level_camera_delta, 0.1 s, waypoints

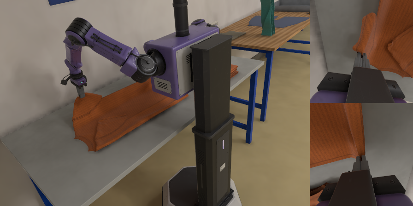R -113 668 1556, -12 98 12, -67 -18 72, 5. L -508 606 1232, -10 99 10, 69 15 -71, 4. Base. Camera 1557, -6 50 86, 99 13 0

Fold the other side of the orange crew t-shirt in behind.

R522492478505499505502 L539487459503500502502
